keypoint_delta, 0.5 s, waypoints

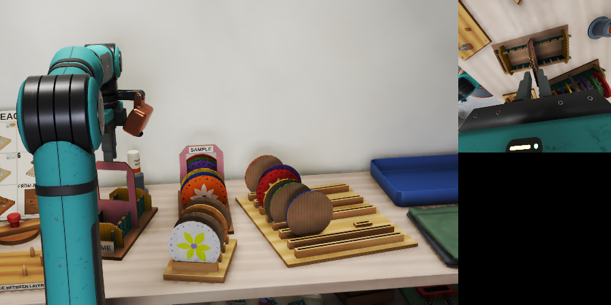R -299 520 1551, 0 100 0, 20 0 98, 14. Camera 716, -1 32 95, 100 3 0

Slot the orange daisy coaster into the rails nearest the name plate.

R569475532502499492497499508
